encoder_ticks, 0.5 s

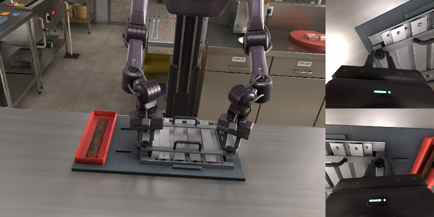R joints 31 2 -6 54 -41 -82 38, 578 -166 68, 0 0 -100, 13 -99 0, 29. L joints 36 3 -14 48 -54 -76 37, 577 134 68, 0 0 -100, -45 -89 0, 29. Torso joints 905. Base. Camera 1433 -131 739, -85 2 -52, -2 100 7
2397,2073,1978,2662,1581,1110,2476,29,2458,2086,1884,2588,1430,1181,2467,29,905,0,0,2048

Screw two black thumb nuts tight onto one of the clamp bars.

2346,2022,1983,2727,1973,1072,2882,0,2561,2145,1669,2508,1278,1374,1936,0,905,0,0,2048
